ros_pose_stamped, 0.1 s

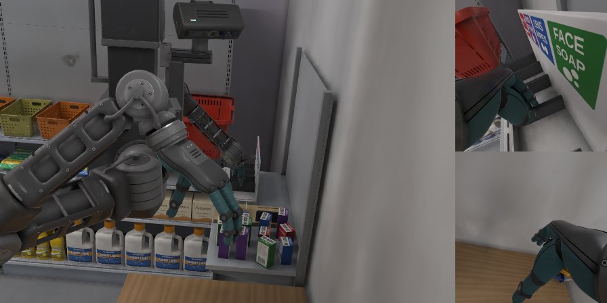R 174 -491 565, 1 0 -100, 87 -49 1, 96, tips 15 -12 123, 21 106 124, 4 106 125, -13 107 122. L 374 673 62, 20 2 -98, -5 -100 -3, 4, tips 15 -38 123, 23 -57 126, 7 -57 126, -10 -43 56. Base. Camera 152 -1132 953, 8 92 -38, 100 -6 7
right_pose: {position: {x: 0.1738, y: -0.4913, z: 0.5646}, orientation: {x: 0.865, y: 0.503, z: 0.002, w: 0.004}}
right_gripper: {position: 0.0960}
right_thumb: {thumb_x: 0.0149, thumb_y: -0.0120, thumb_z: 0.1231}
right_index: {index_x: 0.0211, index_y: 0.1056, index_z: 0.1242}
right_middle: {middle_x: 0.0039, middle_y: 0.1063, middle_z: 0.1253}
right_ring: {ring_x: -0.0125, ring_y: 0.1067, ring_z: 0.1216}
left_pose: {position: {x: 0.3744, y: 0.6730, z: 0.0622}, orientation: {x: -0.995, y: 0.028, z: -0.099, w: 0.015}}
left_gripper: {position: 0.0040}
left_thumb: {thumb_x: 0.0150, thumb_y: -0.0380, thumb_z: 0.1233}
left_index: {index_x: 0.0232, index_y: -0.0566, index_z: 0.1258}
left_middle: {middle_x: 0.0072, middle_y: -0.0573, middle_z: 0.1257}
left_ring: {ring_x: -0.0100, ring_y: -0.0428, ring_z: 0.0555}
base: {forward: 0.0000, left: 0.0000, turn_left: 0.000}

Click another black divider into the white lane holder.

right_pose: {position: {x: 0.1741, y: -0.4907, z: 0.5641}, orientation: {x: 0.865, y: 0.503, z: 0.003, w: 0.003}}
left_pose: {position: {x: 0.3756, y: 0.6749, z: 0.0702}, orientation: {x: -0.994, y: 0.028, z: -0.102, w: 0.016}}
left_gripper: {position: 0.0000}
left_thumb: {thumb_x: 0.0170, thumb_y: -0.0510, thumb_z: 0.1193}
left_index: {index_x: 0.0223, index_y: -0.0466, index_z: 0.1218}
left_middle: {middle_x: 0.0052, middle_y: -0.0483, middle_z: 0.1207}
left_ring: {ring_x: -0.0099, ring_y: -0.0425, ring_z: 0.0558}
base: {forward: -0.0001, left: -0.0001, turn_left: 0.000}
